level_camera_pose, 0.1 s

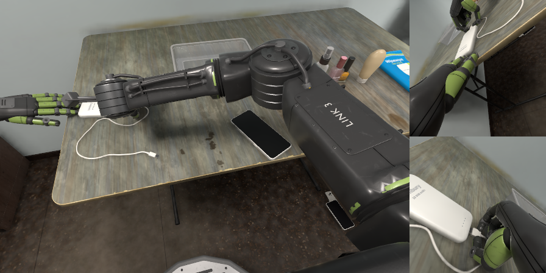R -189 453 454, -2 98 21, -4 -21 98, 1, tips 17 35 106, 19 58 107, 7 45 63, -10 43 56, -22 42 51. L -446 487 408, 17 97 18, -90 23 -38, 30, tips 56 -104 75, 27 -144 97, 4 -153 102, -18 -145 98, -40 -123 85. Camera 1191, 0 79 62, 100 0 0
R453613363498598521496479598001t500500500i500500500m500500500r500500500l500500500 L388622352517597518410523462030t500500500i500500500m500500500r500500500l500500500

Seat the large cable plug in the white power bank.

R453613363497598519497481598000t504521488i505478484l501499501 Li501500500m500501501
